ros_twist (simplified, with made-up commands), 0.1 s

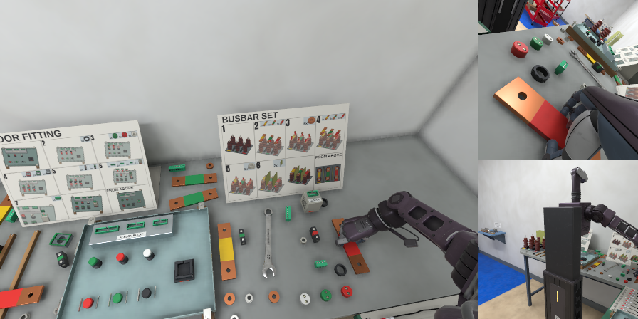R 351 -383 -2, 0 0 -100, 0 100 0, 22, tips 13 15 90, 14 63 91, 5 36 60, -8 34 53, -18 33 48. Base. Head -9 49. Camera 128 -15 706, 65 -10 -75, -15 -99 0

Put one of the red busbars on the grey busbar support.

twist: {linear: {x: -0.003, y: -0.001, z: 0.001}, angular: {x: 0.00, y: 0.00, z: 0.00}}
gripper: {position: 0.007}
thumb: {thumb_x: 0.000, thumb_y: 0.000, thumb_z: 0.000}
index: {index_x: 0.000, index_y: 0.000, index_z: 0.000}
middle: {middle_x: 0.000, middle_y: 0.000, middle_z: 0.000}
ring: {ring_x: 0.000, ring_y: 0.000, ring_z: -0.011}
little: {little_x: 0.000, little_y: 0.000, little_z: 0.000}
cmd_vel: {linear: {x: 0.000, y: 0.000}, angular: {z: 0.00}}
head: {pan: 0.00, tilt: 0.00}
